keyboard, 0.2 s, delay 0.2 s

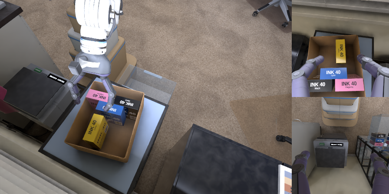R -448 411 707, 0 100 0, 91 0 -42, 126, tips 0 -74 146, 0 74 147. L -137 424 202, -14 81 -57, -97 0 24, 71, tips 0 44 146, 0 -43 147. Camera 1028, 4 88 47, 100 -4 0

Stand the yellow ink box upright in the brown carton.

-
